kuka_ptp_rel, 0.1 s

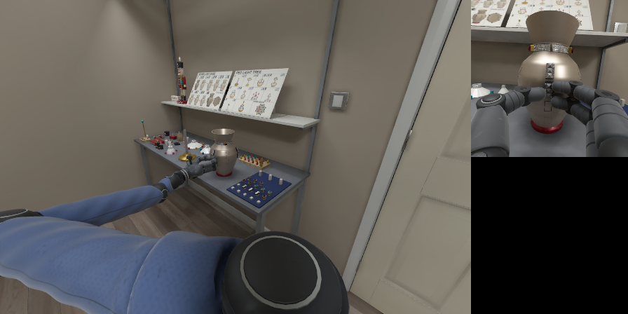R joints 85 -5 109 101 -24 19 7, 497 -956 877, -40 -91 13, -92 40 -1, 8, tips 0 -18 159, 15 13 160, -15 13 160. Torso joints 431. Base. Head -72 22. Camera 85 -93 1284, 28 -88 -38, -95 -31 0

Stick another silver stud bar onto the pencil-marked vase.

PTP_REL {A1 -0.01, A2 -0.43, A3 0.03, A4 0.15, A5 0.00, A6 0.29, A7 0.04}
GRIP(17.4)
SET_thumb({thumb_x 0.0, thumb_y -1.2, thumb_z 0.0})
SET_index({index_x 0.0, index_y 2.2, index_z 0.0})
SET_middle({middle_x 0.0, middle_y 2.2, middle_z -0.1})
